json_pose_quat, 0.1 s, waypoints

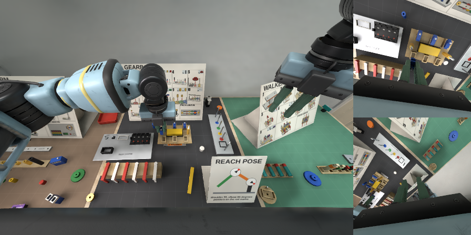R 404 -269 1096, 0 0 -100, -57 -82 0, 24. L 459 59 934, 0 0 -100, 6 -100 0, 11. Base. Head 0 49. Camera 191 -1 1310, 66 0 -76, 0 -100 0
{"right": {"position": [0.404, -0.269, 1.096], "rotation": [0.001, 0.954, -0.301, 0.002], "gripper": 0.024}, "left": {"position": [0.459, 0.059, 0.934], "rotation": [0.001, 1.000, 0.029, 0.001], "gripper": 0.011}, "base": [0.000, 0.000, 0.000], "head": [-0.002, 0.856]}

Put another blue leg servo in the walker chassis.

{"right": {"position": [0.405, -0.269, 1.095], "rotation": [0.001, 0.955, -0.297, 0.002]}, "left": {"position": [0.459, 0.055, 0.900], "rotation": [0.005, 1.000, 0.012, 0.001], "gripper": 0.000}, "head": [-0.008, 0.856]}
